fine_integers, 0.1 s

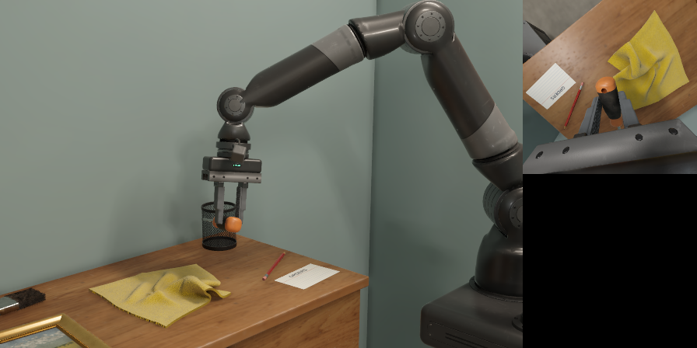R 421 474 135, -8 18 -98, 35 93 14, 32. Camera -591 1361 531, 70 -68 -22, -70 -72 -1
42090,47434,13540,-5310,-29714,-2428,3214

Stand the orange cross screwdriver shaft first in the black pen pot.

43405,46543,16326,-6433,-28527,-3989,0
